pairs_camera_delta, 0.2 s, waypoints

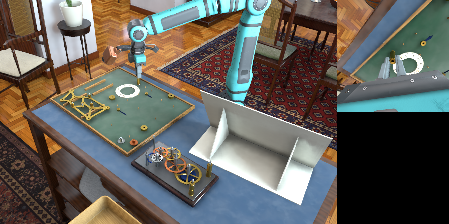R -147 -183 1460, -4 79 61, 34 58 -74, 16. Base. Camera 820, 3 -79 -61

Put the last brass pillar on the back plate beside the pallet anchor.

position x=+8 y=-32 z=-61 rotation rx=+0.1 ry=-0.2 rz=-0.8 grip=-15 | base forward=+0 left=+0 turn_left=+0.0
